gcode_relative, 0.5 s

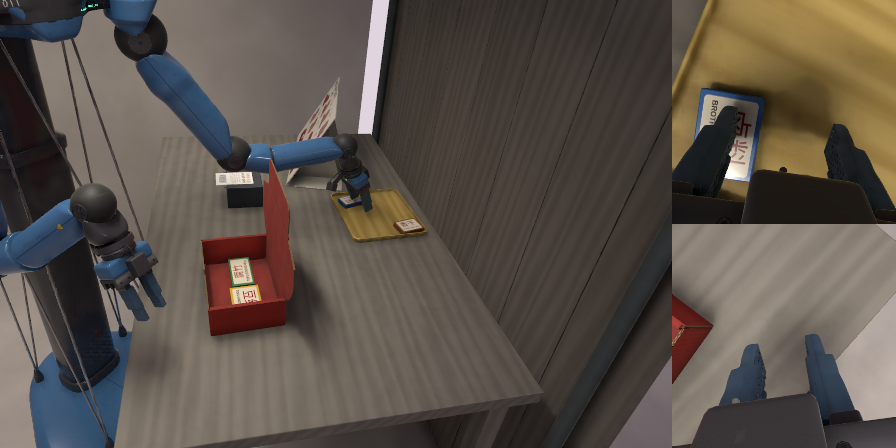R 400 -148 154, 44 0 -90, 1 -100 1, 34. L 497 641 35, 19 32 -93, 86 -51 0, 71. Base. Camera 993 -622 843, -34 76 -56, 88 46 8

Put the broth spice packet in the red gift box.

T2 G91 G1 X-42.3 Y2.7 Z20.2 A0.0 B0.0 C0.0 S70.5
